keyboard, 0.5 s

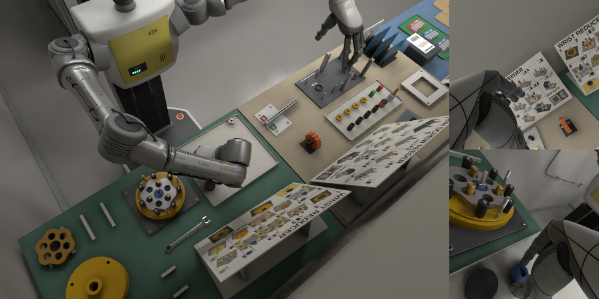R -33 1003 442, -1 100 0, -90 -1 43, 17, tips 15 26 135, 16 71 136, 7 47 76, -11 44 67. L 334 620 656, 0 100 0, -60 0 80, 104, tips 9 10 133, 25 -112 135, 7 -113 135, -11 -113 131. Base. Camera 1025, 4 88 46, 100 -4 0

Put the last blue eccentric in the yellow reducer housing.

R> r13 x15
